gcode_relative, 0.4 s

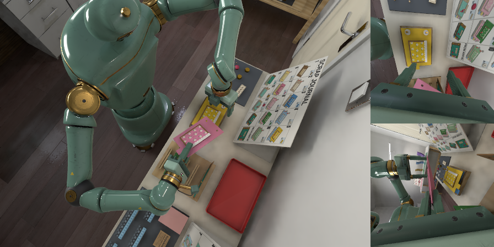R 519 -181 196, -3 97 -23, 43 -19 -88, 7. L 546 17 196, 19 -6 -98, 96 -20 20, 77. Base. Camera 577 -313 920, -16 27 -95, 87 50 0

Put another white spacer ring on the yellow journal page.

T1 G91 G1 X-1.6 Y4.8 Z-1.2 A0.8 B2.2 C-0.9 S0.0
T2 G91 G1 X-25.2 Y-85.2 Z21.4 A-1.3 B-9.7 C-9.7 S89.5
